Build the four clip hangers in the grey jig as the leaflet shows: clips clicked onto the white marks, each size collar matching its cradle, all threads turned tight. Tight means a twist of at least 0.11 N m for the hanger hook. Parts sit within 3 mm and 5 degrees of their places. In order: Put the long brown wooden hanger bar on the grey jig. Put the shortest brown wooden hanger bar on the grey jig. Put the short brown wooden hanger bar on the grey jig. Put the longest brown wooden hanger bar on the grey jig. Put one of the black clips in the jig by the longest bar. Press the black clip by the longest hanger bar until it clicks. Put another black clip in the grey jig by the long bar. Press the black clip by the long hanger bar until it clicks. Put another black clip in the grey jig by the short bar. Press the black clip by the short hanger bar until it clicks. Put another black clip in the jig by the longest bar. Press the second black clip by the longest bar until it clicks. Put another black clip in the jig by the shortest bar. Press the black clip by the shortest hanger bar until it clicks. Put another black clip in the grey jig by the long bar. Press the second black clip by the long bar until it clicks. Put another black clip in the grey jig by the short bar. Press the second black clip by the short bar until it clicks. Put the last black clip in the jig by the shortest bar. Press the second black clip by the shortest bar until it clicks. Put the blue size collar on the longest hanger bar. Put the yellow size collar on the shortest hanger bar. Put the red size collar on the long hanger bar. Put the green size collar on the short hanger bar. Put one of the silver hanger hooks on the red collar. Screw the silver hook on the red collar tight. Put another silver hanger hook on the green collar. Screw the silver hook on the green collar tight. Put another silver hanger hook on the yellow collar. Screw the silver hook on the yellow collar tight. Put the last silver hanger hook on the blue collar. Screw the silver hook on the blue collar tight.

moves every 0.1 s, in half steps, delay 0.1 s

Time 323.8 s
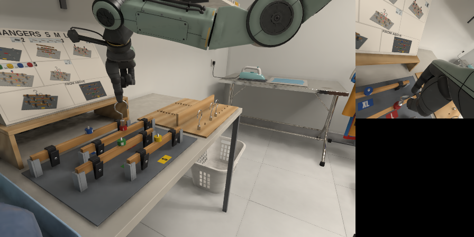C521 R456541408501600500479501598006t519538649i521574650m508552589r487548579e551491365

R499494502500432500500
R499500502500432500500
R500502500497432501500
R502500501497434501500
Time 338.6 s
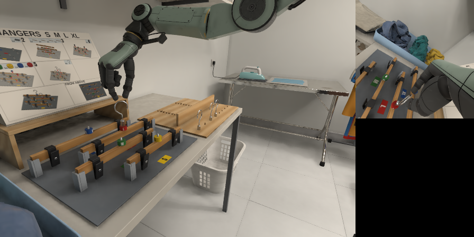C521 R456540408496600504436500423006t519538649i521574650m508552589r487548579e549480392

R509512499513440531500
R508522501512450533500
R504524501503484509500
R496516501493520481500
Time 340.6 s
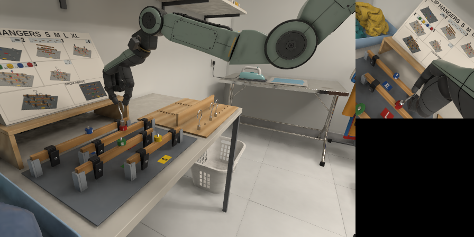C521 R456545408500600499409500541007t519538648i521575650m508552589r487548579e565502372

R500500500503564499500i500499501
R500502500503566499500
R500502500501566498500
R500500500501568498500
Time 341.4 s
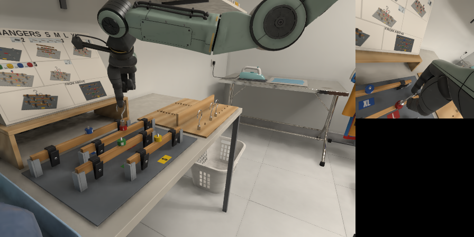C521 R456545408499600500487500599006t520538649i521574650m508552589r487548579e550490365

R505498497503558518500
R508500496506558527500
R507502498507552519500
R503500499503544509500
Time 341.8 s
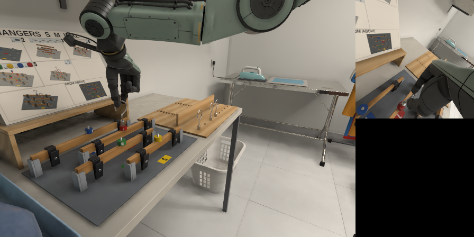C521 R456546408488599504531500595006t519538649i521574650m508552589r487548579e543483363

R498498499501530503500t501500500i500501500
Ri499501500
hold
hold
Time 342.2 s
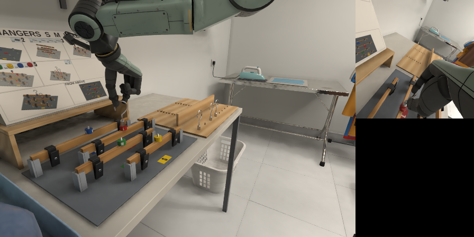C521 R456546408485598509551500586006t519538648i521574650m508552589r487548579e536475363

hold
R500500500
R500500500500498500500
R499498502499482497500
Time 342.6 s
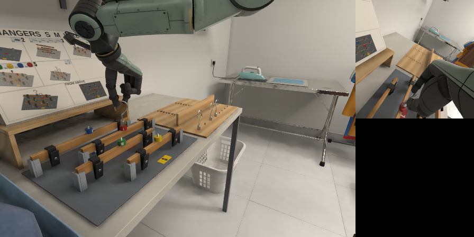C521 R456546408485598509551500586007t520538649i521575650m508552589r487548579e536475363

R501494503495464494500
R501492503496452486500
R497490503495444475500t499500500i500499500
R495488503495440475500i500499500
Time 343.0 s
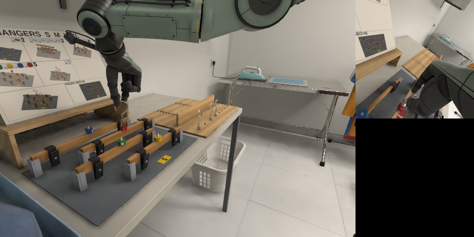C521 R456545408488599504534500594007t520538649i521575650m508552589r487548579e542483363

R496490501498440487500i500500501
R500492500499444497500i500501500
R502490501499440502500
R502488501499434502500
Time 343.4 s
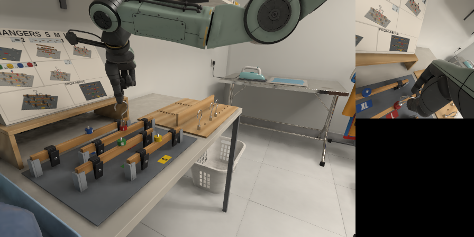C521 R456542408501600500485501599007t519538649i521574651m508552589r487548579e549490365

R502492501499432502500
R499498502499432502500
R499500502500432500500
R500500500500432500500
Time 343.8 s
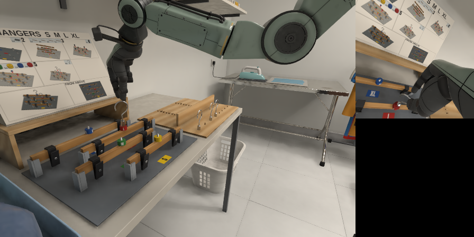C521 R456540408500600500438500578007t519538649i521575650m508552589r487548579e560499367

R500500500497434501500
R500500500497436501500
R500502500497436501500
R500502500497436501500
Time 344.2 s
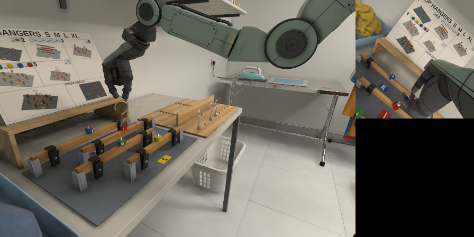C521 R456540408501600501408500538007t519538649i521575650m508552589r487548579e565501373

R499500502497436501500
R499500502498434499500
R500500500498432499500
R498500499496432499500
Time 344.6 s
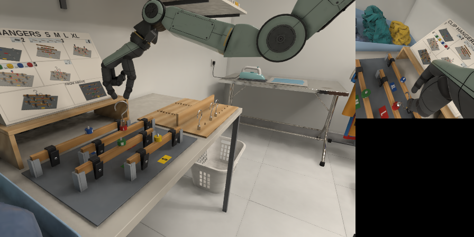C521 R456540408500600501401500489007t519538649i521575650m508552589r487548579e562497380

R500500500496434499500
R500500500498434499500
R503500499503434503500
R503498497510434509500
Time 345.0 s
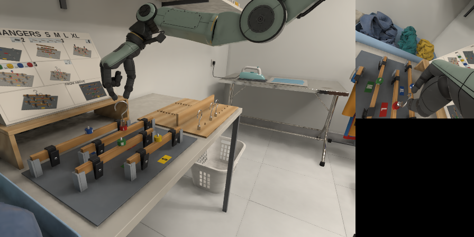C521 R456541408500600501419500442007t519538649i521575650m508552589r487548579e553486389

R506500495512436516500
R508500496514436523500
R509510499513440531500
R508522501511452533500
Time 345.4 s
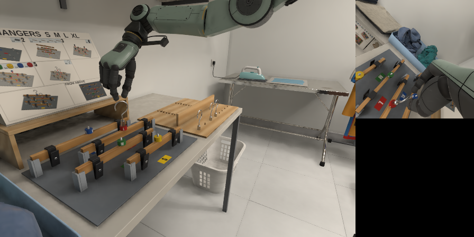C521 R456540408485599507457500410007t519538649i521575650m508552589r487548579e548478392

R504524501503484509500
R496516501495520482500
R492508499490548472500
R494504500489562475500
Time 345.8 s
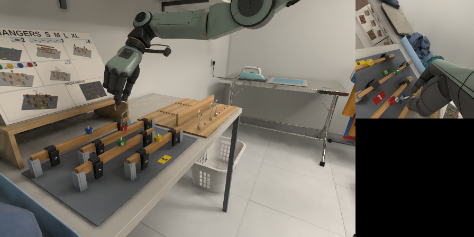C521 R456545408477597507469500405007t519538649i521575650m508552589r487548579e548478393

R495500503486566479500
R497498503483564480500
R497500503487558488500
R497502501495556496500t501501500i500499500
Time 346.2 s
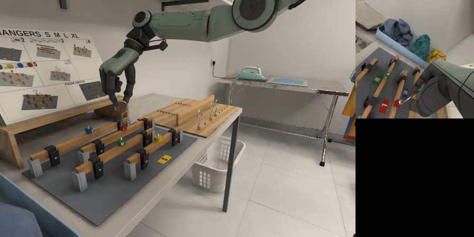C521 R456545408498600502428500430007t519538649i521575650m508552589r487548579e551481391

R501500498500558500500
R503500499502562501500
R501502498502566501500
R500502500502566501500i500499500
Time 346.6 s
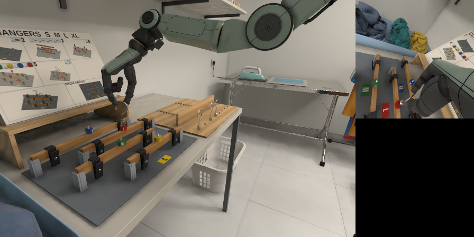C521 R456545408500600500405500469007t519538649i521575650m508552589r487548579e559494384

R500502500502566501500
R500502500500564500500t502501500
R501502498500562500500
R501500498503562499500
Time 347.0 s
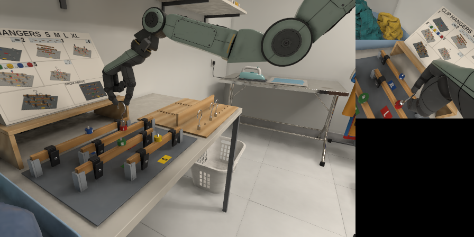C521 R456545408500600499402500519007t519538649i521574650m508552589r487548579e565501376

R500502500503564499500
R498502499503564499500
R498500499503562499500
R500500500503562499500t500501500i499499499
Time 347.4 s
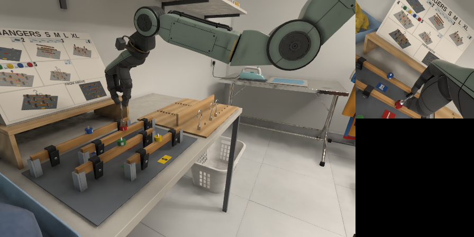C521 R456546408500600499422500562006t520538649i521574650m508552589r487548579e564502369

R501502498501566498500
R501500498501568498500
R500500500501570496500
R500500500501568496500
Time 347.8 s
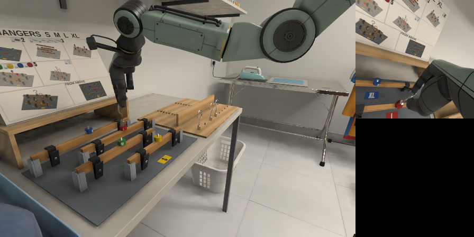C521 R456546408499600499461501592006t520538649i521574650m508552589r487548579e556496366

R499500497501562498500
R501500498502556501500t499500500
R504498499504558514500
R508498496506560527500i499500501
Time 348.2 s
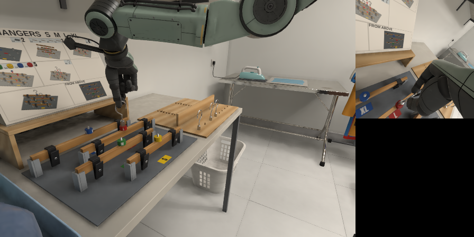C521 R456546408498600500508500600006t520538649i521574650m508552589r487548579e544484364

R506500495505552523500
R503500499503544509500t501500499
R500500500501532503500
R500500500
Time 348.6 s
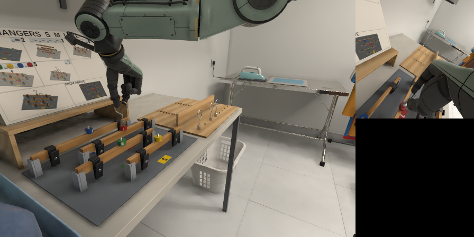C521 R456546408485599507543501590007t518538649i521574651m508552589r487548579e539478363

hold
Rt501501500i499500499
hold
Rt502501501
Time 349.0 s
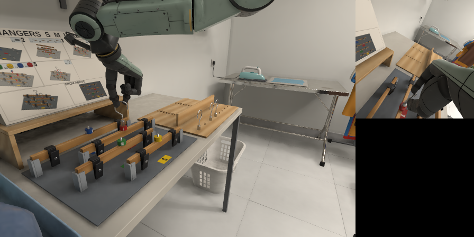C521 R456546408485598509552500585007t519538648i521574651m508552589r487548579e537475363

R497498501501498498500
R497496501501482496500
R499492502499466496500
R501492503497454491500t499500500i499500500
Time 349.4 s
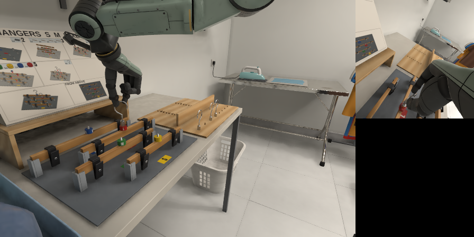C521 R456545408486599508547499588006t520538649i521574650m508552589r487548579e538476363

R497490503494444479500i500501500
R495490503496440473500i500501500
R496490501499442483500i500500501
R500492500499446496500i500499500
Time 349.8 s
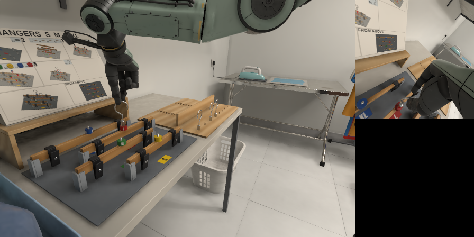C521 R456543408498600501508499600006t520538649i521575650m508552589r487548579e544484364

R502490501500444500500i500499500
R502490501500438500500
R500492500499432502500
R498496499497430501500
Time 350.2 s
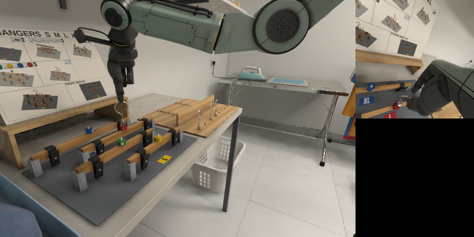C521 R456541408501600501464499593006t520538649i521574650m508552589r487548579e554495365

R499498502498430499500
R500500500500432500500
R502502501499434502500
R500500500497436501500
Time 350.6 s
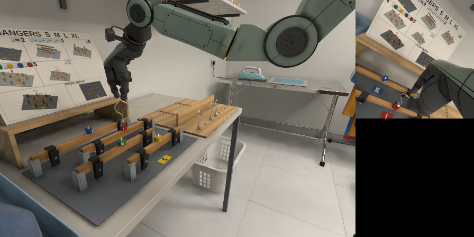C521 R456540408501600501422500562006t520538649i521574650m508552589r487548579e563501369

R500500500498436499500
R499502502498436499500
R499502502496436499500
R500500500496436499500
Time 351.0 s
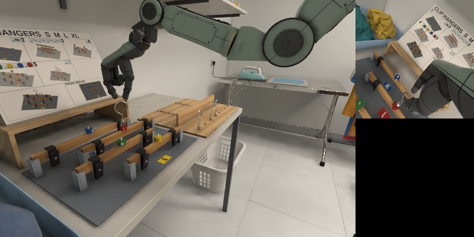C521 R456540408501600502403500523006t520538649i521574650m508552589r487548579e564500375

R500500500497434501500
R500500500498432499500
R500500500496434499500
R498498499496436499500
